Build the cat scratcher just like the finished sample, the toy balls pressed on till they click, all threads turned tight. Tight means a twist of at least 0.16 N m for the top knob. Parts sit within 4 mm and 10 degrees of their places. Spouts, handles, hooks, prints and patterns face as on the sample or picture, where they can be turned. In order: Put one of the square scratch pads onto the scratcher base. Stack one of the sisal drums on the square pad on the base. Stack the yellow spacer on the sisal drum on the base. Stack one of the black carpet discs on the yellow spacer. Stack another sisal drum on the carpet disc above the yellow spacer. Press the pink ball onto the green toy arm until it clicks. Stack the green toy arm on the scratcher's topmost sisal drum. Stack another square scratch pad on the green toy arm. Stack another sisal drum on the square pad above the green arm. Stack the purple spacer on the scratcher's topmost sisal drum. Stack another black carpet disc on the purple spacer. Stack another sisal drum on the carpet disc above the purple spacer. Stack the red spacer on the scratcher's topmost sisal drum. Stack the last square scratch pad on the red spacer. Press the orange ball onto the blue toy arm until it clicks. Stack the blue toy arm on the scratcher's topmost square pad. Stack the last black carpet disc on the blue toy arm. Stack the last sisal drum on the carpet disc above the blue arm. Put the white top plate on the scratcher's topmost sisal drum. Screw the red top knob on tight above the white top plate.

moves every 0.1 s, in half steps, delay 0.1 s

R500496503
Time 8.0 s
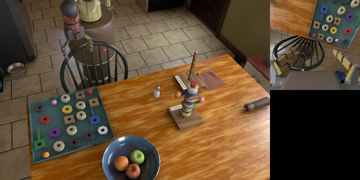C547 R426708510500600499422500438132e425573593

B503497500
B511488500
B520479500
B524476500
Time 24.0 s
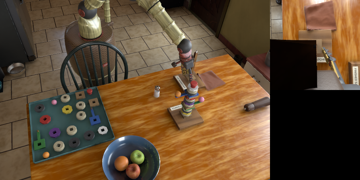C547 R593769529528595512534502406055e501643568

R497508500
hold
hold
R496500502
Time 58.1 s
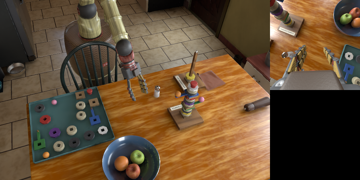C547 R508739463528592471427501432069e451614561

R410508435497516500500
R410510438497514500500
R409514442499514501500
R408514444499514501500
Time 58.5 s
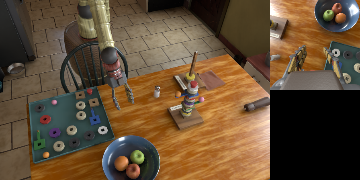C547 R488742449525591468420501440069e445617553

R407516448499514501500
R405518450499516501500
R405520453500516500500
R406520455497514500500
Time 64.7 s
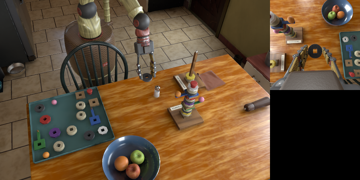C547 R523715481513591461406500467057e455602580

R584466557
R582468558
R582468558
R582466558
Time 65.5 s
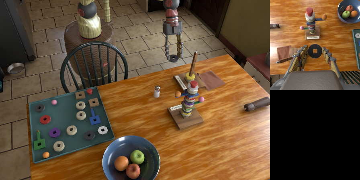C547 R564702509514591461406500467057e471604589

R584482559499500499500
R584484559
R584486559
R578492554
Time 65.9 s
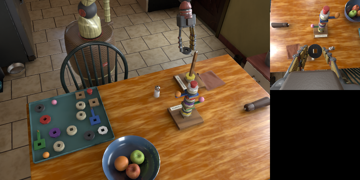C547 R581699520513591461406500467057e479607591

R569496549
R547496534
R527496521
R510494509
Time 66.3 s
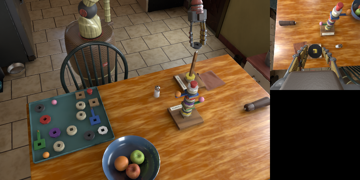C547 R596699530513591461406500467057e489613594

hold
hold
hold
R497508500
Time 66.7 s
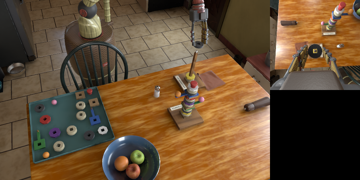C547 R598699532514591461406500467057e490614594

R497520500
R496534499
R496540499501500499500
R496540499
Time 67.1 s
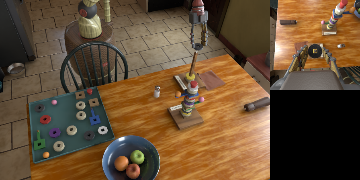C547 R598705531514591461406500467057e492615593

R496534499
R497526500500500500500
R496524502
R496538502
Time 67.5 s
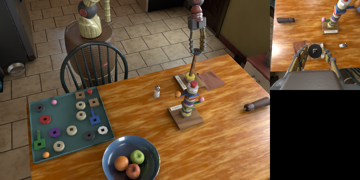C547 R598712531514591462406501467057e493617593

R497556500
R497570500499500499500
R497574500
R496580502
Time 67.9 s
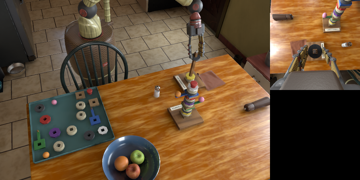C547 R598723531514591461406501467057e496621592

R497580500
R496580502
R496578502
R496572502
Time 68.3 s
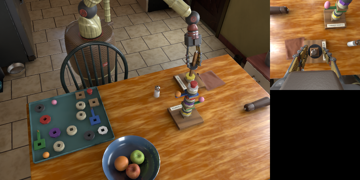C547 R598742531514591461406501467057e500628590

R497566500
R497548500
R494528500500500500516
R496506502
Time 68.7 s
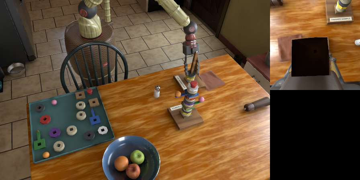C547 R598757531514591461406501467057e505636588

hold
R497496500
hold
hold
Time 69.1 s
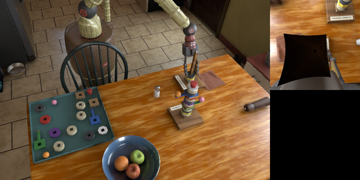C547 R597759531514591461406501467058e505636588

hold
hold
hold
hold
R493488510
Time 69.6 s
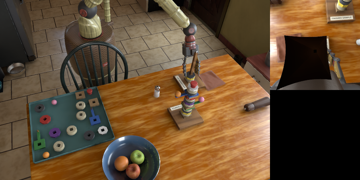C547 R597759531514591461406501467073e505636588

R490476523
R484458545
R474446562
R465434571
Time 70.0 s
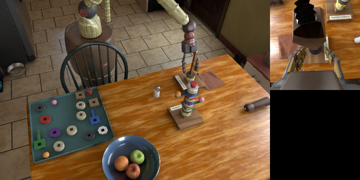C547 R596755536514591461406501467073e502632591

R457432566
R434444532
R410462492
R400474461
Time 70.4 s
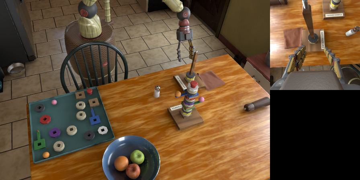C547 R586742549515591461406501467073e491619599

R400478447501502501493
R402482441
R408482438
R413486432
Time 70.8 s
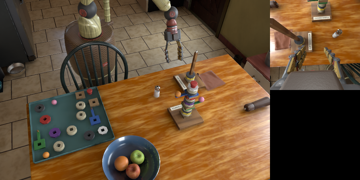C547 R563737537515591462406502467073e474609596

R420486425
R423486418500500503500
R428486416
R429486415
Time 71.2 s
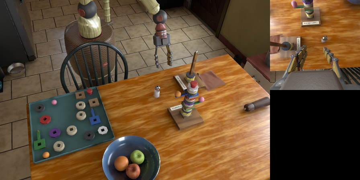C547 R548735522514591462406501467066e467606591

R428488416500502500500
R426488417
R425492419
R422496422
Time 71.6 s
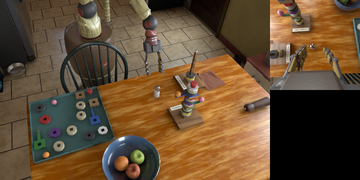C547 R532733503514592462405501467066e461604585

R420498425500500503500
R417498425
R415502427
R414504431500502500500
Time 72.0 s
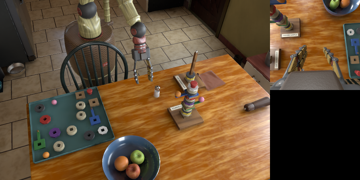C547 R515733486513592463406500467066e455604577

R412506434
R410510435
R408512438
R406514443501500501500
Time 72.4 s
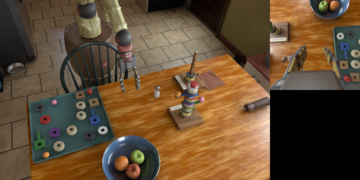C547 R494736469513592463405501468066e446607567

R407516445
R405520450
R405522453
R404524457
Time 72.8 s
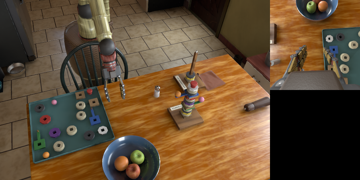C547 R476739458513592464405501468066e441609561

R403528461
R402528463
R401530467
R402532471
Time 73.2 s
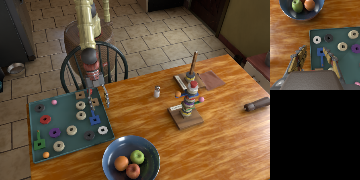C547 R452747448513592464405501468066e430616551

R402534474
R405536471
R408538468501502501500
R416540465
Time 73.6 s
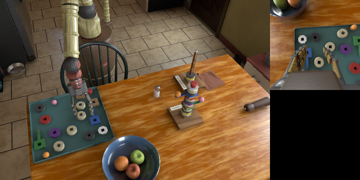C547 R433754442513592464405501468066e423621546

R429536463
R450526471
R472512483
R490502493
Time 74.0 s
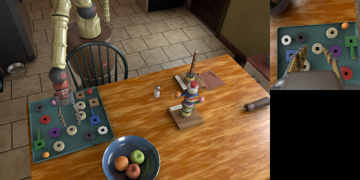C547 R417763434512593465405501468066e415630538

hold
hold
hold
hold
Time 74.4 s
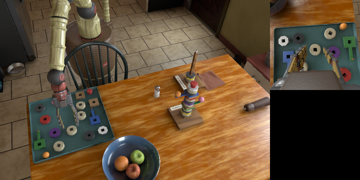C547 R416764432512593465405500469066e414631537

hold
R502496504
R503496506
hold
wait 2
